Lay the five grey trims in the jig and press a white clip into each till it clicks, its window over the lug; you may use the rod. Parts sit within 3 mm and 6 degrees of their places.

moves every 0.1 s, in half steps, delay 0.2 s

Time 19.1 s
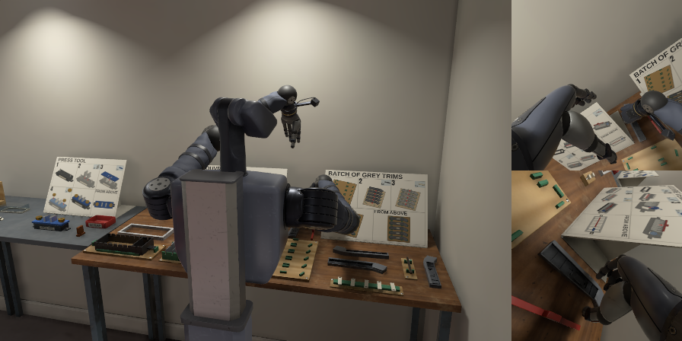C515 R548665658511594533405500530038t515510624i515583625m506543574r490540567l478539560e575629561 L538574636500600500476500403096t515512623i521394624m504394625r487393622l472396602e462561592

R481522504500498500500
R481530504
R487528503
R496528501
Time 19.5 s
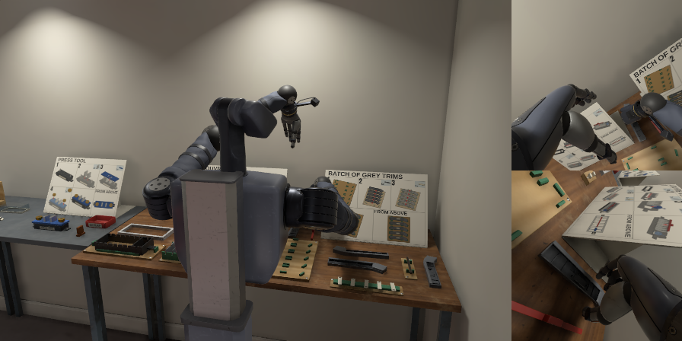C515 R546668658511594533405500530038t515510624i515583625m506543574r490540567l478539560e573630561 L538574635500600500476500403096t515512623i521394624m504394625r487393622l472396602e462561592

R498526500
R500518500
hold
R500504500
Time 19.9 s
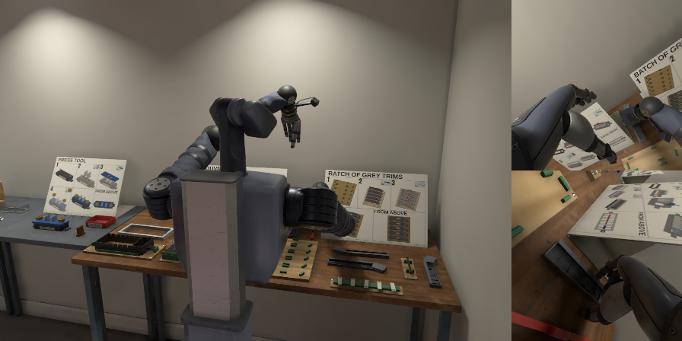C515 R545674659510594533404500530038t515510624i515583625m506543574r490540567l478539560e571631561 L538574636500600500476500403096t515512623i521394624m504394625r487393622l472396602e462561592

hold
Rt500505500i501496500
Rt500513500i500488500
hold
Rt501511500i501488500
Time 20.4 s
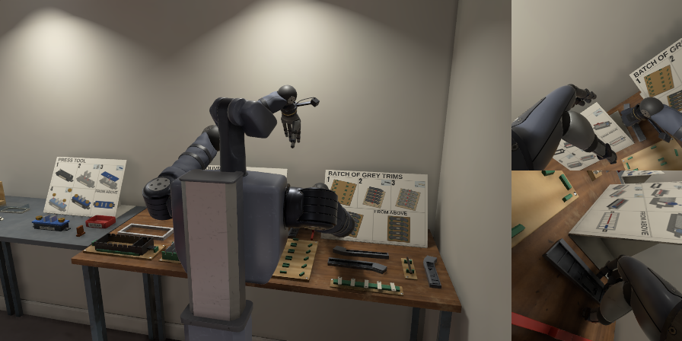C515 R545674659510594533404500530036t515511624i515582625m506543574r490540567l478539560e571632561 L538574635500600500476500403096t515512623i521394624m504394625r487393622l472396602e462561592

Rt501510500i501494500
Rt501509500i501494500
Rt501501499i501495499r500500499
Rt501506498i501488498m500500498r500500498l501501498
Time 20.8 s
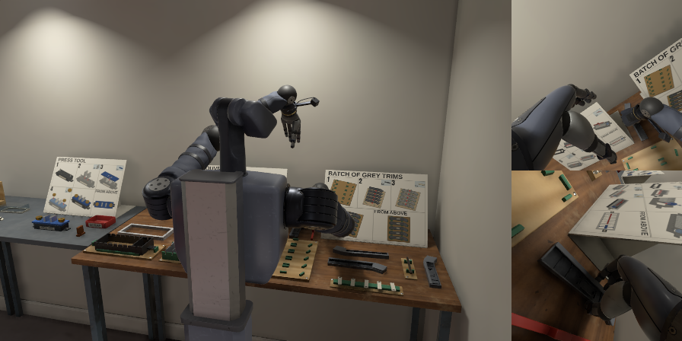C515 R544674659510594533404500530020t514523625i515572626m506543574r490540567l478539560e571632561 L538574635500600500476500403096t515512623i521394624m504394625r487393622l472396602e462561592

Rt502512496i502482495m500500497r500500497
Rt502516496i503482495m500500497r500500497l501500497
R502500499t502518496i503482495m500500497r500500497l501500497
R502478499m500500497r500500497
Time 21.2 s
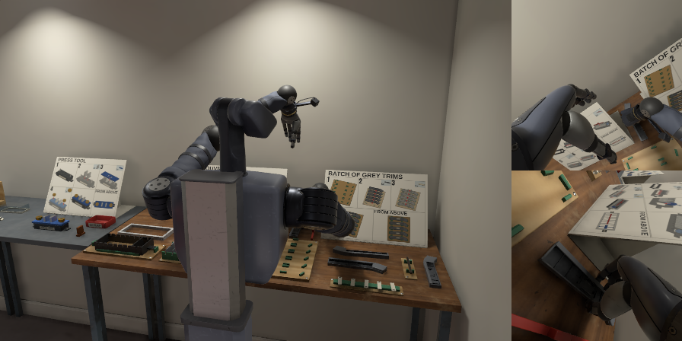C515 R544674659510594533404500529018t514523624i515570625m506543572r490540565l479540558e571632561 L538574635500600500476500403096t515512623i521394624m504394625r487393622l472396602e462561592

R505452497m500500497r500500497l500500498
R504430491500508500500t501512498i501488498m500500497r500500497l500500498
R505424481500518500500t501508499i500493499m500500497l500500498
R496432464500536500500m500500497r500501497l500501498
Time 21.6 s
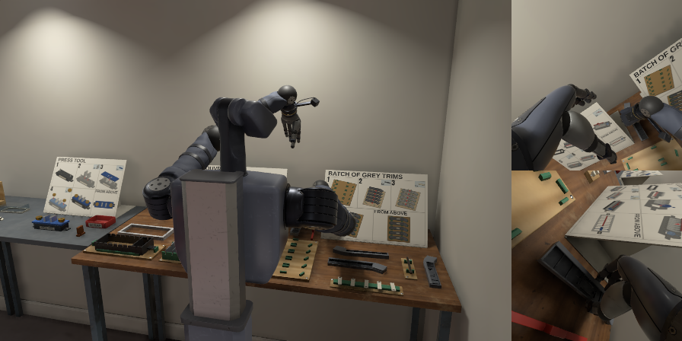C515 R545669659510594533404500530018t515523624i516569625m506543569r490540561l479540555e572630561 L538574636500600500476500403096t515512623i521394624m504394625r487393622l472396602e462561592

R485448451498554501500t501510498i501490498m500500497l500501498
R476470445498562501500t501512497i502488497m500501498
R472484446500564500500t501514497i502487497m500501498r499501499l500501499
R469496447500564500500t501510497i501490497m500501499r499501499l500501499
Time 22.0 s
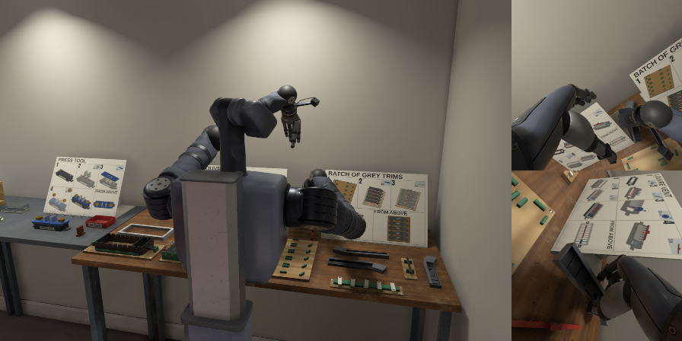C515 R544655651518594529415500553018t515523625i515569625m506543565r490541558l479540553e580632556 L538574635500600500476500403096t515512623i521394624m504394625r487393622l472396602e462561592

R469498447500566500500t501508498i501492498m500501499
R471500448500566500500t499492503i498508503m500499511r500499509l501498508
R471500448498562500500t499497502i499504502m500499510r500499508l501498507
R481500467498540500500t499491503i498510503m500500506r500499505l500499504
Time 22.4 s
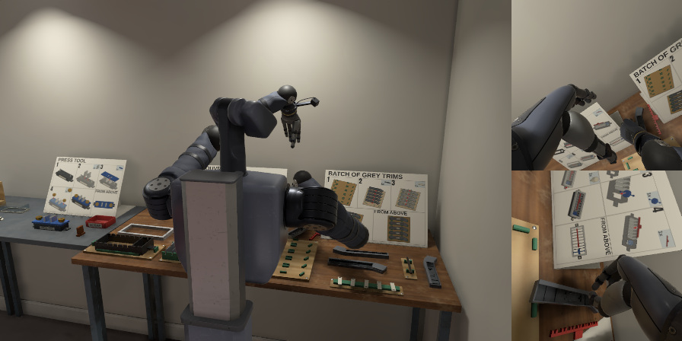C515 R539653639529594518448500586000t516539621i517553622m506545563r490542557l478542551e580638551 L538574636500600500476500403096t515512623i521394624m504394625r487393622l472396602e462561592

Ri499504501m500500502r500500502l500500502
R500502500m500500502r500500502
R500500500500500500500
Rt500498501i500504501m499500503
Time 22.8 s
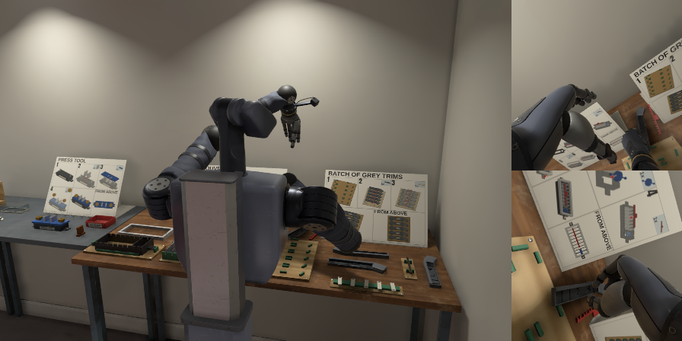C515 R535653632533594508476500597008t515530624i515563625m507543572r490540565l479539558e575642552 L538574636500600500476500403096t515512623i521394624m504394625r487393622l472396602e462561592

Rt499488502i500512502m499501514r500498508l500499502
R500500500t500473502i503529502m498518538r499502529l502497517
Rt500467499i503530500m498549547r497529552l498514541
Rt501474497i503522498m498558534r498565545l493548545
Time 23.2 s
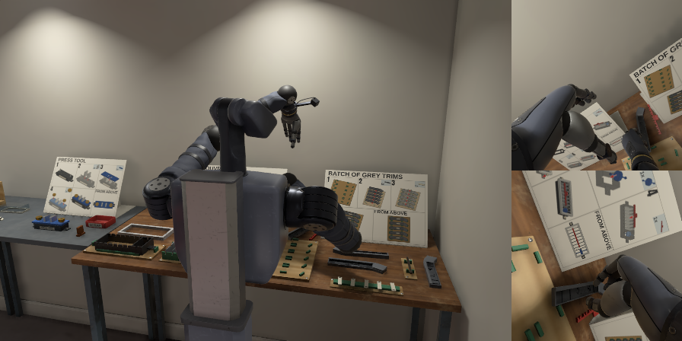C515 R535653632533594509476499597014t515526625i515568626m506543578r490540568l479539560e575642552 L538574635500600500476500403096t515512623i521394624m504394625r487393622l472396602e462561592

Rt500483496i504515496m500545512r499562524l490563525
Rr500538503l495550501
Rm500507499r500513498l500520495
Rl501507497
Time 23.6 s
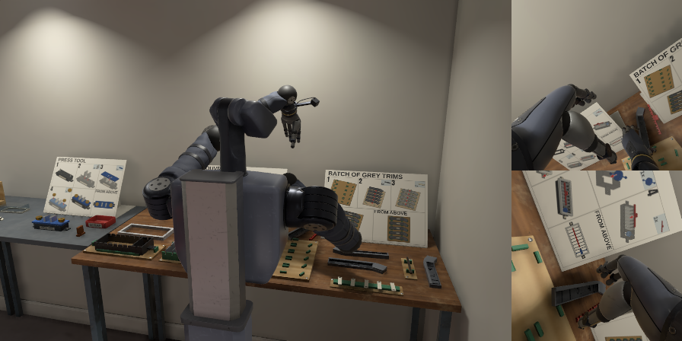C515 R535653632533594509476500597092t515492624i519600626m504599626r487594624l473580610e575642552 L538574636500600500476500403096t515512623i521394624m504394625r487393622l472396602e462561592

Rl500504498
Rl500503498
hold
hold
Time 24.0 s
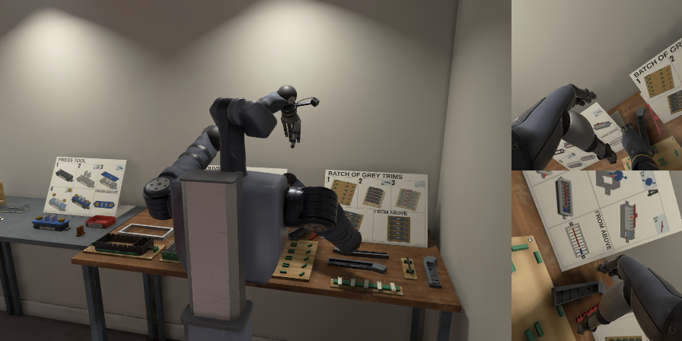C515 R535653632533594509476500597096t515488623i521601626m504606625r488606622l472603603e575642552 L538574636500600500476500403096t515512623i521394624m504394625r487393622l472396602e462561592

R505498503499490506500t500504501i500501499m500497500r500498500l500499500
R511498507497478514500t500515502i500493500m500489501r500490500l500493504
R518502512491466520500t500516501i500492499m500487500r500488500l500492504
R523504518488458524500t500513500i500493499m500488500r500488500
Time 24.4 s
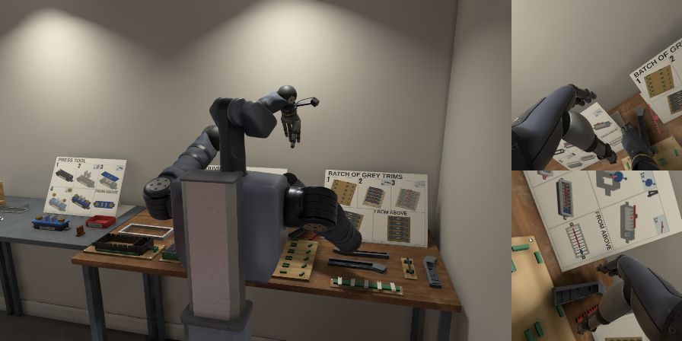C515 R536653633530595509471500596096t515490624i521600626m504604625r488605622l472603602e577641550 L538574636500600500476500403096t515512623i521394624m504394625r487393622l472396602e462561592

R526504521485452527500t500510500i500492499m500488500r500488500l501494503
R524508522483450527500t500511500i500488500m500488500r500488500l501490503
R524518522479450526500t500507500i500488500m500489500r500488500l500488503
R522528522480454522500t500505500i500495500m500495500r500495500
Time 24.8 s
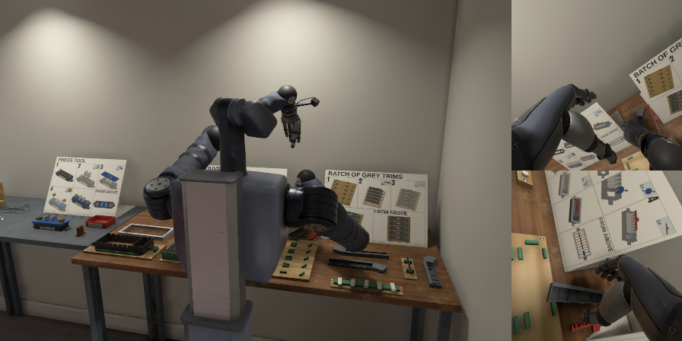C515 R539654636513599507446501584069t515506624i521591625m504590625r488591622l472595607e581639550 L538574635500600500476500403096t515512623i521394624m504394625r487393622l472396602e462561592

R515538516486468515500t500499500m501500500r500496500l500494500
R504540507494484507500t500505500i500498500m500499500
R502528500t500501500m500498500
Rt500504500i500497500m500498500
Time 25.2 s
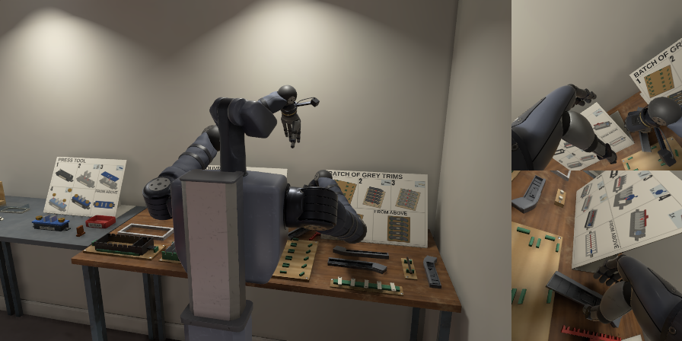C515 R543661640496600495422500562052t515513625i521581625m504581625r488580622l473582609e578634555 L538574636500600500476500403096t515512623i521394624m504394625r487393622l472396602e462561592

Rt501510498i500494499m500496499
Rt500499500i501500500m500499500
R498502500t500497500
R495518503499498496500i500503501
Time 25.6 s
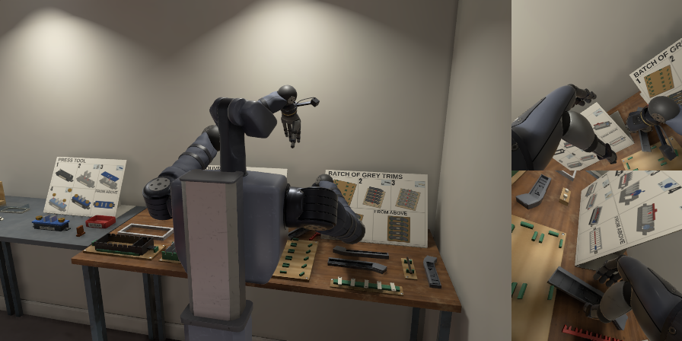C515 R543663640496600495421500561040t515521624i521575625m504577625r488579622l473581609e578635555 L538574635500600500476500403096t515512623i521394624m504394625r487393622l472396602e462561592

R495534505497496493500m500501500
R495540505497498495500
R498536501
R500522500
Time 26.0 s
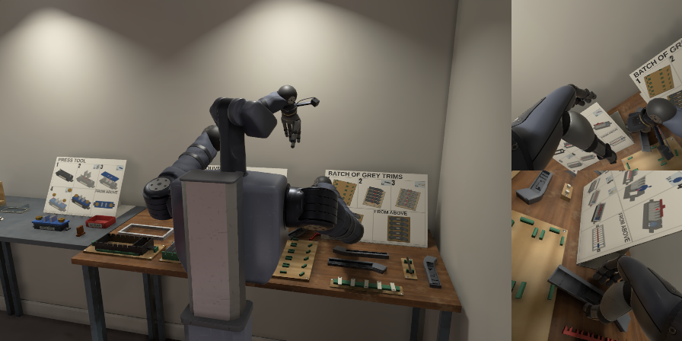C515 R543667640499600494420503560047t515516624i521578626m504578625r488579622l473581609e577635555 L538574635500600500476500403096t515512623i521394624m504394625r487393622l472396602e462561592

hold
hold
hold
Rt500508500i500491499m500492500r500492500l500492500
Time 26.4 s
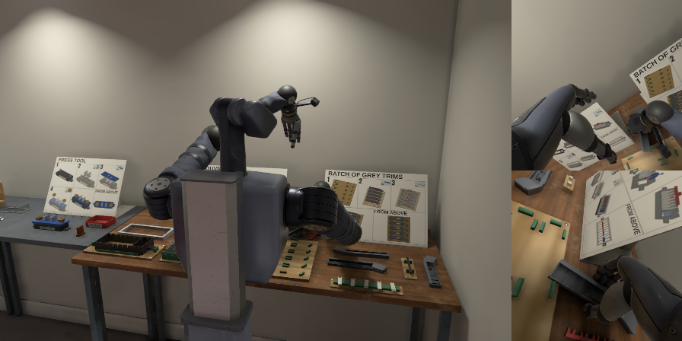C515 R542672640499600493420504560047t515516624i521578626m504578625r488579622l473581609e576637555 L538574635500600500476500403096t515512623i521394624m504394625r487393622l472396602e462561592

Rt500512500i500487499m500488500r500488500l500488500
Rt500512500i500488500m500488500r500488500l500488500
Rt500501500i500499500m500501500r500495500l500496500
Rt501509498i500499499m500503499r500498499
Rt501516496i500496498m500501499r500498499
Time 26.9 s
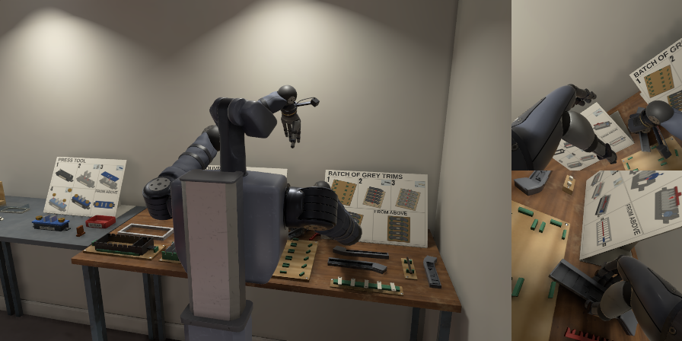C515 R542672640500600493420504560032t515521625i521569626m504568626r487569622l473569609e576637555 L538574636500600500476500403096t515512623i521394624m504394625r487393622l472396602e462561592

R500486500t501518495i500493498m500498499
R499460498t500517496i500489498m500495499l500498500
R495434495500502500500
R490422489500508500500t499515496l500498500
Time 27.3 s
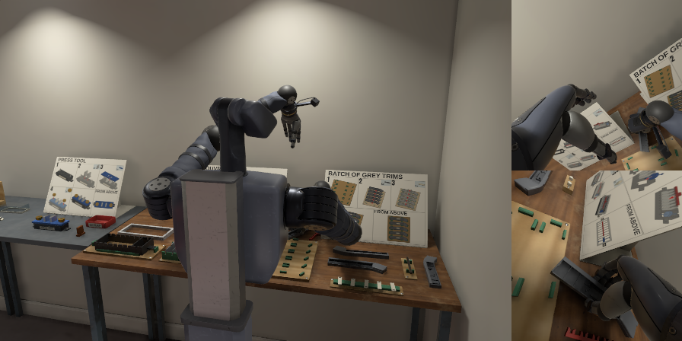C515 R542671640500600493420504560031t516524624i521571625m504571625r487570622l473570609e576636555 L538574636500600500476500403096t515512623i521394624m504394625r487393622l472396602e462561592

R487414485502514500500t499516496
R482410479502518499500
R482406473500524498500
R485404470500532500500
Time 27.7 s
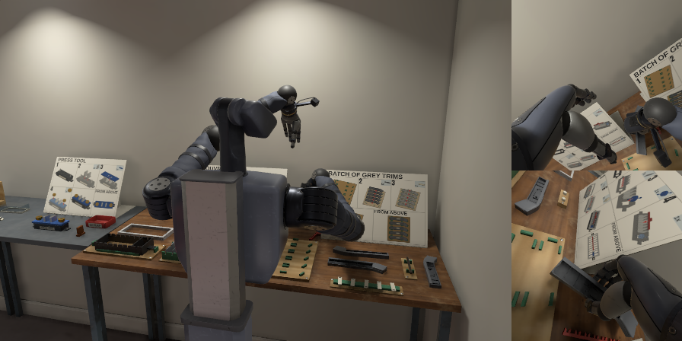C515 R541656638499600494424503565031t516524624i521570625m504570625r487570622l472567609e579633556 L538574636500600500476500403096t515512623i521394624m504394625r487393622l472396602e462561592

R497408469502544500500
R513420470502556499500
R522446475500564498500
R521476482500566500500
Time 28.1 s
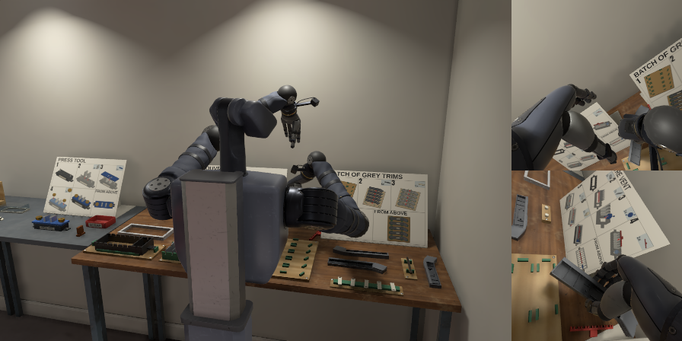C515 R538633632498600496446502584031t516524624i521570625m504570625r487570622l472567609e583629555 L538574636500600500476500403096t515512623i521394624m504394625r487393622l472396602e462561592

R502510484500564498500
R474542481501560496500
R452564478503548497500
R443576478502534499500
